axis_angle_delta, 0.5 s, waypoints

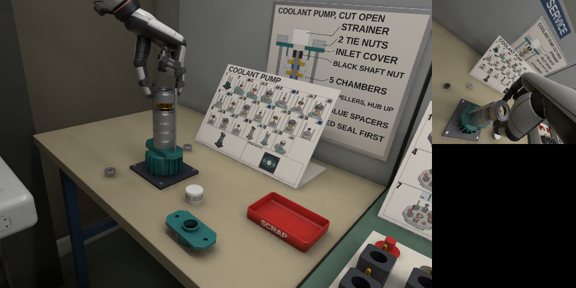R 531 -79 245, -6 -20 -98, 96 -27 0, 33, tips 21 29 177, 22 104 178, 9 64 89, -15 61 80, -31 59 72. Base. Camera 46 -711 457, 68 61 -41, 69 -72 7

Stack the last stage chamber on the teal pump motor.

position: 0.0 0.0 -2.4; rotation: 0.07 -0.97 -0.23 0.1; gripper: 1.8; thumb: 0.1 1.6 -0.3; index: 0.1 -1.6 -0.3; middle: 0.0 0.0 0.0; ring: 0.0 0.0 0.0; little: 0.1 0.0 0.0
base: 0.0 0.0 0.0
